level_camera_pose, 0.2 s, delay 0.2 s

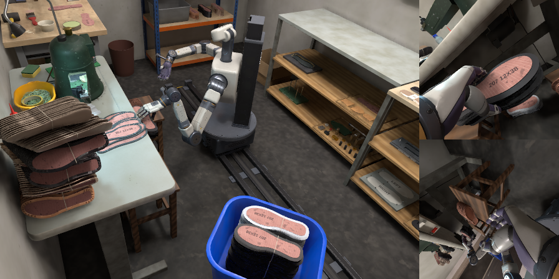R -287 1167 2068, -16 -31 -94, -17 94 -28, 47, tips 15 16 124, 21 78 125, 4 78 125, -13 78 122, -28 80 110. L -305 1132 1465, -37 91 -20, 80 41 43, 81, tips 16 -4 125, 21 -106 123, 4 -95 126, -13 -94 122, -28 -100 105. Base. Camera 1706, 4 65 76, 100 -6 0
R428792767484469406483594472047t500500500i500500500m500500500r500500500l500500500 L424783616463591480580541543081t500500500i500500500m500500500r500500500l500500500 B500500500

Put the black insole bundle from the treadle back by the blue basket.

L425763624463591481580542543066t501468496i499512503m500513500r500501500
